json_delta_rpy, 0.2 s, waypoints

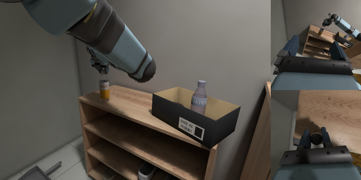R 735 -527 199, 47 -35 -81, -60 -80 0, 33. L 560 65 345, 54 -84 -7, -82 -54 18, 94. Camera -219 -356 408, 88 -35 -34, -37 -93 1

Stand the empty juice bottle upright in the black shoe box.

{"right": {"position": {"x": 0.0, "y": 0.0, "z": 8.5}, "grip": 0.32}}
